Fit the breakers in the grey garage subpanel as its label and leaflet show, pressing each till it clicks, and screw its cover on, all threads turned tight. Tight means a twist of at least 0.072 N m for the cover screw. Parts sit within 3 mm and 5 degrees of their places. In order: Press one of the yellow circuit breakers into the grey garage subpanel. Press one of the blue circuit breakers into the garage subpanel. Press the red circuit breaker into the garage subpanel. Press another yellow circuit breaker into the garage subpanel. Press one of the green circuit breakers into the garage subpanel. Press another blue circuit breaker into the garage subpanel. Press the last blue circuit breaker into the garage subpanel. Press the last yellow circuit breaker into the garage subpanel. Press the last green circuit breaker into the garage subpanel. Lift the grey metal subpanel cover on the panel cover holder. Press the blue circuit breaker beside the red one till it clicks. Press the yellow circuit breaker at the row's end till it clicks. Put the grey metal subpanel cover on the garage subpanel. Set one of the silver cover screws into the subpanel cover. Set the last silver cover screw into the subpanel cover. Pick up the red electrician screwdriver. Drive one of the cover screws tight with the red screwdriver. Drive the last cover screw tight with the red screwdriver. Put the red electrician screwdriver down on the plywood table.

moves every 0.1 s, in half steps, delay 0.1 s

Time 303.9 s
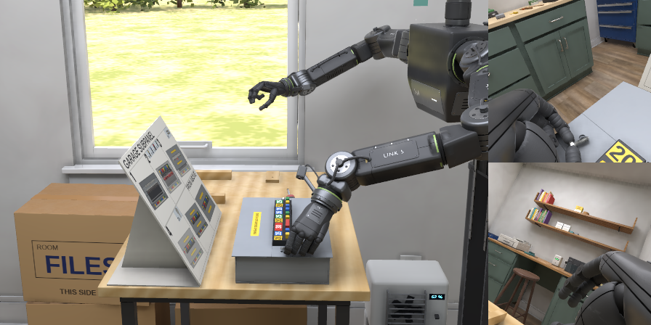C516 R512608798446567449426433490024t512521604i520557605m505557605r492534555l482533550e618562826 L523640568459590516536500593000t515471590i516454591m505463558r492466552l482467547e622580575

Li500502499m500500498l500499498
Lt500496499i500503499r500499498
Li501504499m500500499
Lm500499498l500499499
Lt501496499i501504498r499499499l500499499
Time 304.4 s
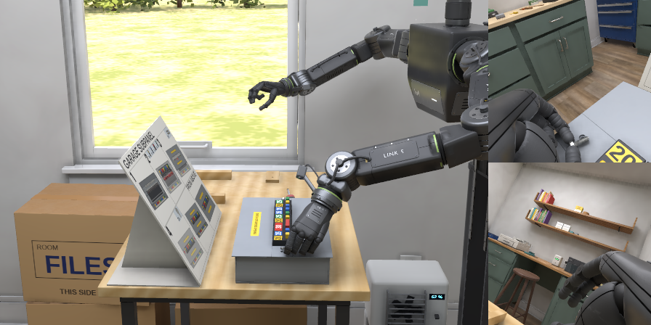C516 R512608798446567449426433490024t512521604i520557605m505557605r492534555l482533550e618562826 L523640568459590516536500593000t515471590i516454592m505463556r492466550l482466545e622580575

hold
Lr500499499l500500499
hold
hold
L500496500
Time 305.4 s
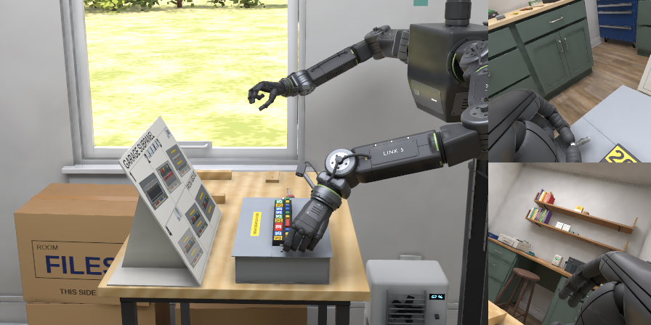C516 R512608798446567449426433490024t512521604i520557605m505557605r492534555l482533550e618562826 L523638568459590516536500593000t515471590i516454592m505462555r492464549l482465544e622579574

L503474500l501501501
L503474500l501501501
L503480500
hold
L501494499
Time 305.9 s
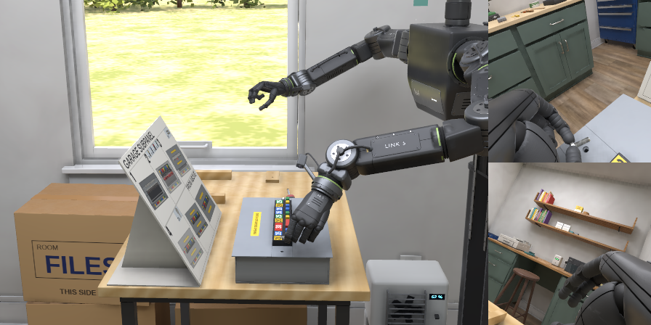C516 R512608798446567449426433490024t512521604i520557605m505557605r492534555l482533550e618562826 L523634568459590516536500593000t515471590i516454592m505463556r492465550l482466546e623577574

hold
hold
hold
R504498490501498499500 L501496501496506499500
R506498476500498497500 L500492500490514499500
R508498461500498494500 L500490500487520499500
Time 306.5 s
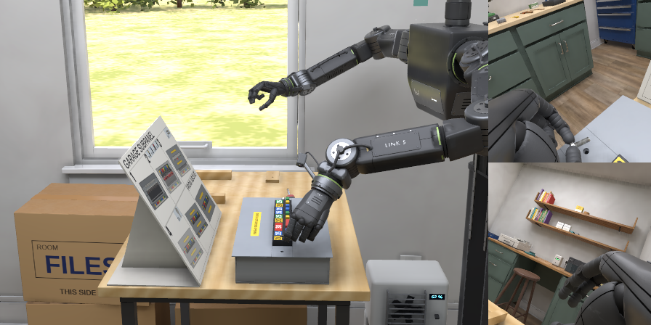C516 R513608797447568449426434489024t512521604i520557605m505557605r492534555l482533550e618562826 L523633568460590515538501592000t515471590i516454592m505463556r492465550l482466546e623577574

R510498450500496492500 L500488500484524499500
R514496437499496489500 L500488500484526499500
R515496427499494486500 L500488500483526498500
R517496421499494486500 L500488500483528498500
R516498420498494485500 L499488501483528498500
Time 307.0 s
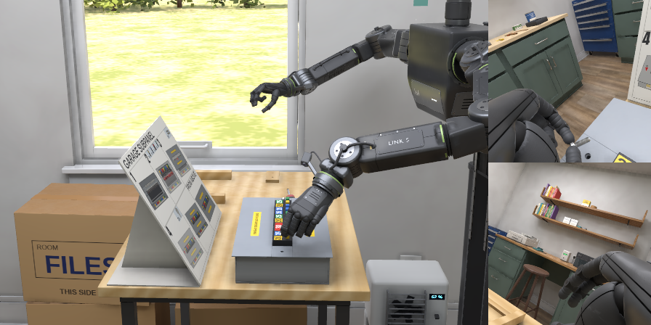C516 R515608785454571447421439487024t512521604i520557605m505557605r492534555l482533550e619562826 L522631568463592512553510584000t515471590i516454592m505463556r492465550l482466546e625576573

R516498417499494486500 L500488500484528499500
R517498416498494485500 L500486500484526499500
R517496416499494486500 L499486499484526499500
R517496416499494483500 L499486499484526499500
R516498420501494484500 L499488501484526499500
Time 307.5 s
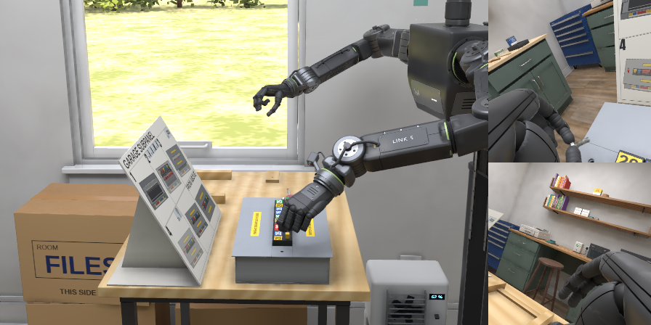C516 R518608768463575445416448485024t512521604i520557605m505557605r492534555l482533550e616561825 L522629568466594508568518571000t515471590i516454592m505463556r492465550l482466546e626574572

R516500423499494486500 L499488501484526499500
R516498423499494486500 L499490501484526499500
R516498420498494487500 L500488500484526499500
R516498417499494486500 L500488500484526499500
R516498417499494486500e450490487 L500488500484526499500
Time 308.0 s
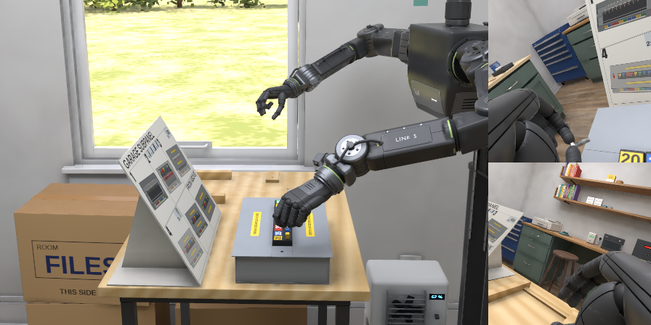C516 R520608755473578444412456482024t512521604i520557605m505557605r492534555l482533550e611561824 L522627568467594505578524558000t515471590i516454592m505463556r492465550l482466546e627573572

R517498416498494485500e447488484 L500488500484526499500e501490499
R516498417498494485500e444486481 L499488501482526499500e500486497
R516498417498494485500e441488479 L500490503482528499500
R516498417499494486500e441490476 L500492503483528498500
R516498417499494486500e439488472 L500494500484528499500
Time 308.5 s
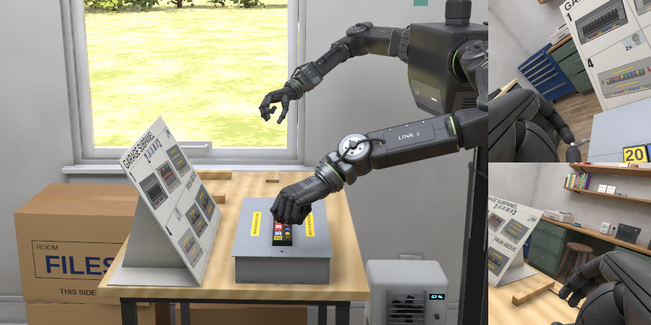C516 R524608736484580442409466478024t512521604i520557605m505557605r492534555l482533550e599558820 L521625568469595499588530537000t515471590i516454592m505463556r492465550l482466546e628570571

R516500417499494486500e436490469 L500498500484526499500
R514500416498496487500e433492464 L500498500484526499500
R514500416499496489500 L500500500483526498500
R513502417499496489500 L499498501483528498500
R513502417498496490500 L499498501483528498500
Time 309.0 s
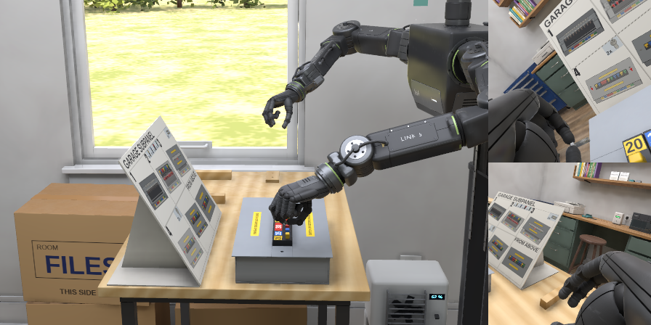C516 R526608720493581442407474475024t512521604i520557605m505557605r492534555l482533550e587557814 L521625568469595494593532517000t515471590i516454592m505463556r492465550l482466546e628569571

R510502417498496490500 L499498501484528499500
R509504416500496492500 L499498501484526499500
R509504416498496493500 L500498503483526501500
R509506416500498494500e436506439 L500498503482526499500
R506506416500498494500e439506436 L501498501483526498500
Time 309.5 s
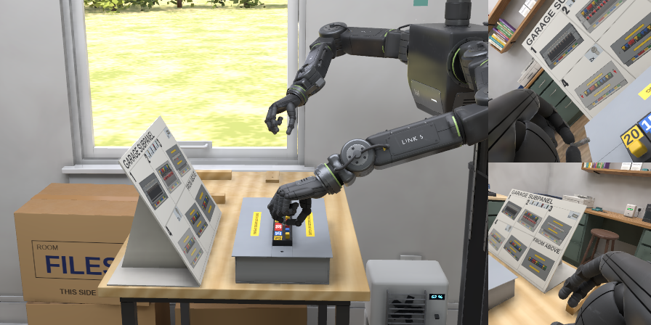C516 R528609705499581441406479473024t512521604i520557605m505557605r492534555l482533550e577557806 L520625568468594490595532498000t515471590i516454592m505463556r492465550l482466546e627568571

R506506416e442506433 L500498503483528498500
R504508418498498496500e447512433 L500500503483528498500
R504508418e450514427 L499498501484528499500
R503510416 L500498503484526499500
R502510418499500499500 L500498503483526498500
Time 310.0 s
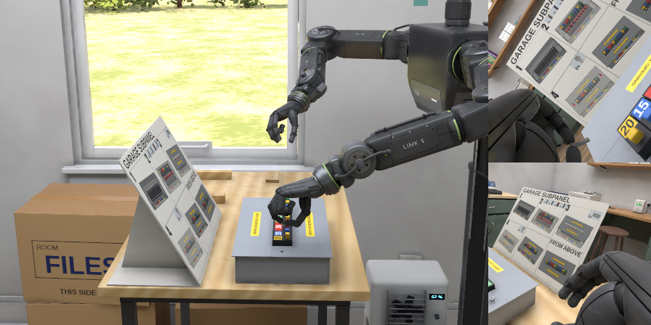C516 R528611688502581441406482472024t512521604i520557605m505557605r492534555l482533550e565559793 L520625568467593485593529477000t515471590i516454592m505463556r492465550l482466546e626566571

R502510418 L500498503482528499500
R502510418 L499498504482528499500
R499510418500500500500e466514418 L499498504482528499500
R499512418e470516416 L500498503483528498500
R500512419e475514418 L500498503483528498500
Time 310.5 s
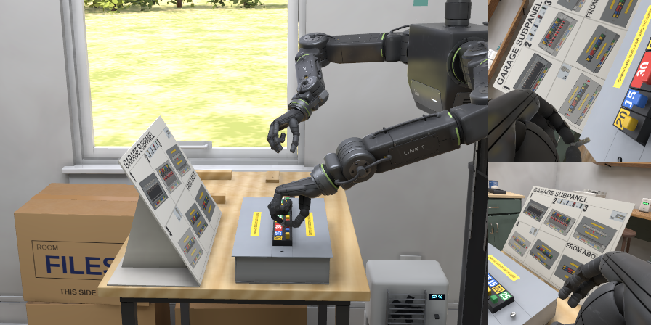C516 R528613670503581441406483472024t512521604i520557605m505557605r492534555l482533550e556563775 L519625568464591480586524456000t515471590i516454592m505463556r492465550l482466546e625568571

R502512418e479518419 L500498503484526499500
R502512418e482516416 L500498503484526499500
R502510418e486518417 L500498503484526499500
R499510418e489512414 L500498503483528498500
R499510418 L500498503482528499500
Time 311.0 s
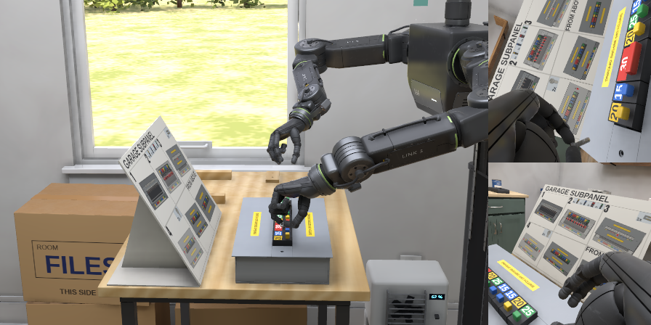C516 R527616653503581441406483472024t512521604i520557605m505557605r492534555l482533550e553566759 L519625567461589477577518438000t515471590i516454592m505463556r492465550l482466546e623570572

R500510419 L500498503482528499500
R500510419 L500498503483526498500
R500510419 L500498503483526498500
R500512419e509514413 L500498503483526498500
R500512419e513512412 L500498503483528498500
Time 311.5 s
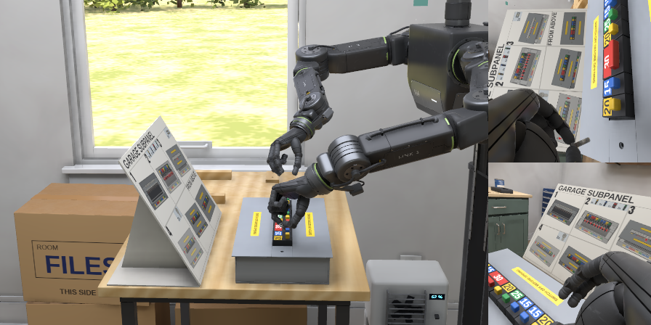C516 R527618637503581441406483472024t512521604i520557605m505557605r492534555l482533550e553569743 L518626567457587474564509424000t515471590i516454592m505463556r492465550l482466546e621571573

R500512419e517512410 L500498503484528499500
R500510419e521520414 L500500503484526499500
R500508422e526530418 L500502503484524499500
R499508429e529538426 L500512503487520499500
R500508438e532542435 L500526503490514499500
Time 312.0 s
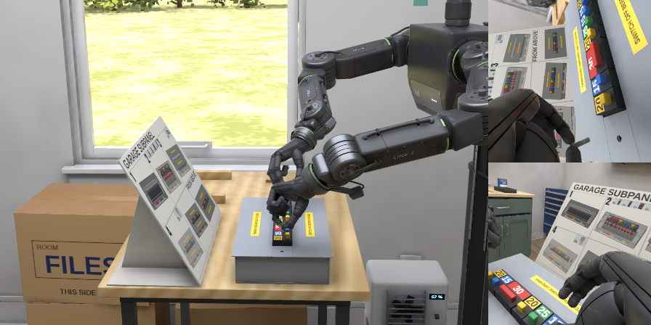C516 R526621622503581441406483472024t512521604i520557605m505557605r492534555l482533550e555571729 L518626567454584473551501414000t515471590i516454592m505463556r492465550l482466546e619572574

R499506450e530538446 L500542503493510499500
R501506460e528530458 L500550503
R500504476e520522469 L500542503
hold
hold
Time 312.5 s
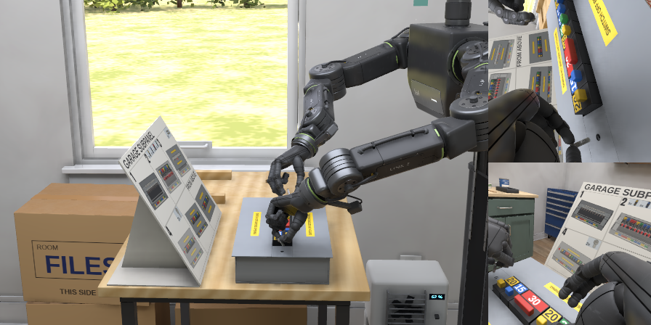C516 R526622613503581441406483472024t512521604i520557605m505557605r492534555l482533550e561578719 L517634567452584473546497411000t515471590i516454592m505463556r492465550l482466546e616575576

hold
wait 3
R502498504 L503496503
hold
R500498506
hold
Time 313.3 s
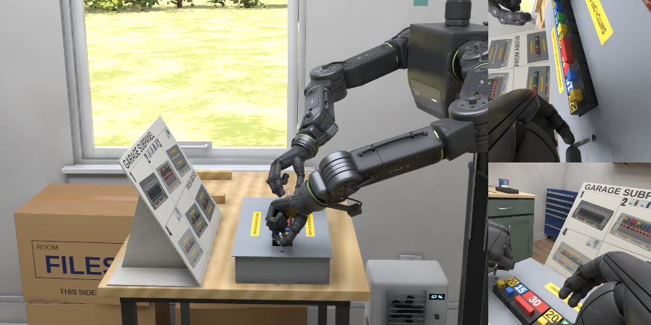C516 R526622613503581441406483472024t512521604i520557605m505557605r492534555l482533550e561579719 L517634567453584472546497411000t515471590i516454592m505463556r492465550l482466546e616575576

R502498504
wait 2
L502498504500496508500
L502498504501492517500
L500498503501488523500
L500498503501488525500
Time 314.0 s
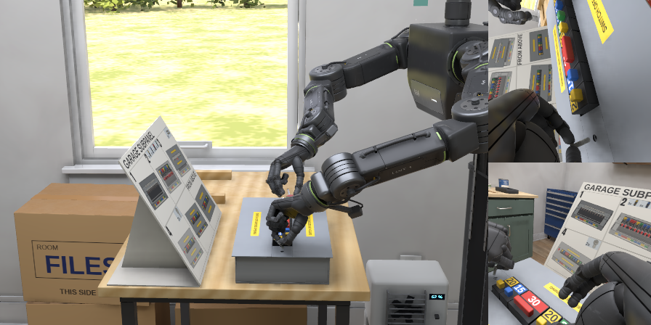C516 R526622613503581441406483472024t512521604i520557605m505557605r492534555l482533550e561579719 L517635567449581472548499412000t515471590i516454592m505463556r492465550l482466546e617576575

L503502503500490521500
L504502504495494517500
L504502504
L504500504497500506500
hold
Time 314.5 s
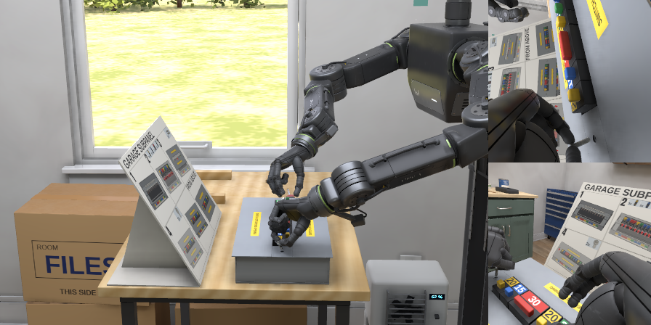C516 R526622613503581441406483472024t512521604i520557605m505557605r492534555l482533550e561579719 L517635567441574468552504415000t515471590i516454592m505463556r492465550l482466546e622578574

hold
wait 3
L502498504
L502500504
hold
L504502504
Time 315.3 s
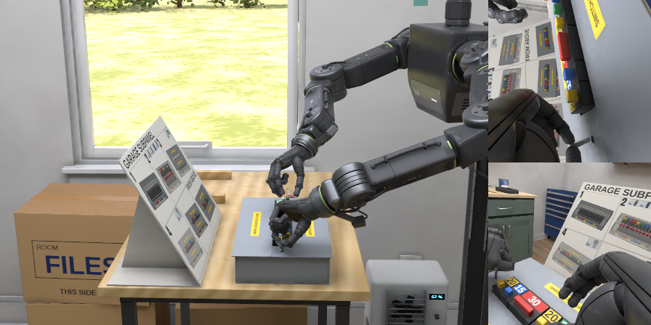C516 R526622613503581441406483472024t512521604i520557605m505557605r492534555l482533550e561579719 L517635567441574468552505415000t515471590i516454592m505463556r492465550l482466546e622578574

L504502504
L504502504
L504502504
L504502504
L504502504
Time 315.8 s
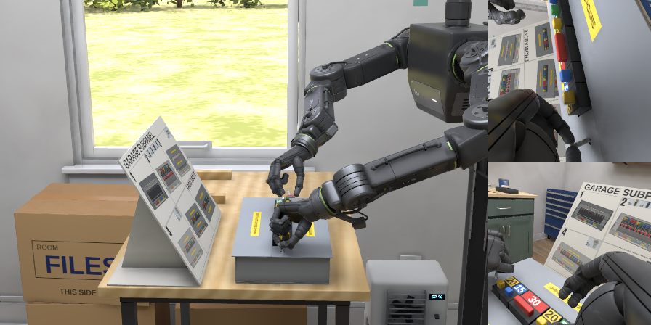C516 R526622613503581441406483472024t512521604i520557605m505557605r492534555l482533550e561579719 L517636568441574468552505415000t515471590i516454592m505463556r492465550l482466546e623579574

L504502504
L504500504
L506500505
L506498505
L506498505
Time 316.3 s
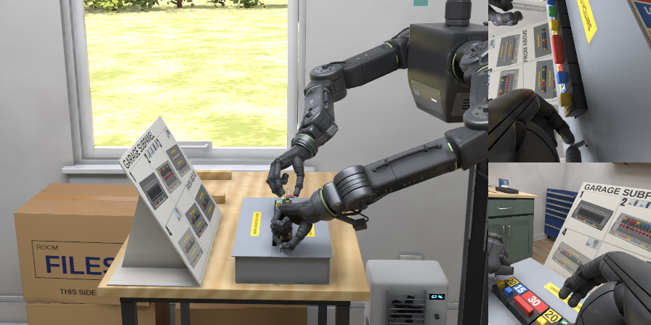C516 R526622613503581441406483472024t512521604i520557605m505557605r492534555l482533550e561579719 L518637568441574468552505415000t515471590i516454592m505463556r492465550l482466546e623579574

L506498505
L506500505
hold
L504500504
hold
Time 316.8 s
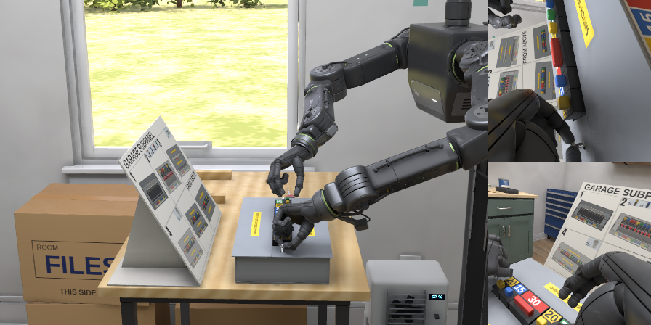C516 R526622613503581441406483472024t512521604i520557605m505557605r492534555l482533550e561579719 L519637569441574468552505415000t515471590i516454592m505463556r492465550l482466546e624579574

hold
hold
Lt501499500i500501500
Lt500499500i500501500
Lt500501500i500499500
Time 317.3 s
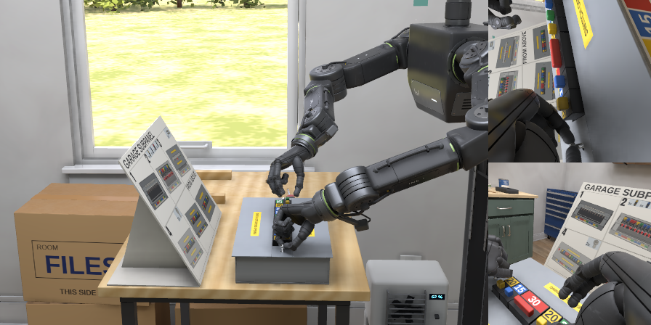C516 R526622613503581441406483472024t512521604i520557605m505557605r492534555l482533550e561579719 L519637569441574468552505415000t515471590i516454592m505463556r492465550l482466546e624579574

Lt500502500i500498500
Lt500503500i500497500
Lt500505500i499493500m500500502r500500502l500500501
Lt500503500m500500504r500501504l500501502
Lm500500505
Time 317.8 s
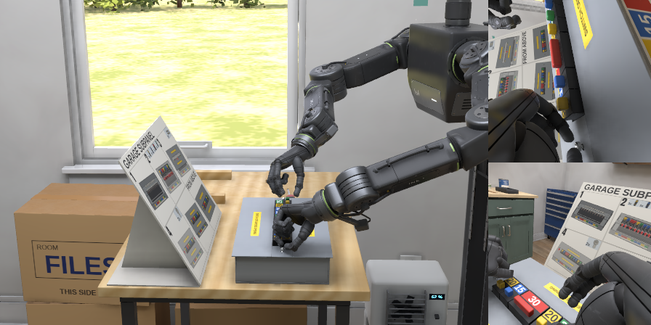C516 R526622613503581441406483472024t512521604i520557605m505557605r492534555l482533550e561579719 L519637569441574468552505415004t515474590i515450592m505463557r492465550l482466546e624579574

Lr500500503l500501502
Lr500500502
Lm500500501l500500502
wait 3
L503494503
L507488504
